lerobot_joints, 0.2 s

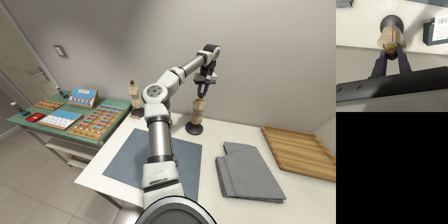R joints -23 105 82 61 80 104 127, 859 -95 307, 0 0 -100, -22 98 0, 24. Torso joints 656. Base. Head 9 40. Camera 254 13 657, 76 12 -64, 15 -99 0
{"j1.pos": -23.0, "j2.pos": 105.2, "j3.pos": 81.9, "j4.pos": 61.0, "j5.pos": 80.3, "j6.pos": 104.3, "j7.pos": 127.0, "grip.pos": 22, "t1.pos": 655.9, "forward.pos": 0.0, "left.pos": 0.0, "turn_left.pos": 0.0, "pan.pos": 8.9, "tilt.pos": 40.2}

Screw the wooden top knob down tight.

{"j1.pos": -23.0, "j2.pos": 104.6, "j3.pos": 81.1, "j4.pos": 61.2, "j5.pos": 81.1, "j6.pos": 104.6, "j7.pos": 148.8, "grip.pos": 0, "t1.pos": 655.7, "forward.pos": -0.1, "left.pos": 0.2, "turn_left.pos": 0.0, "pan.pos": 8.9, "tilt.pos": 40.2}
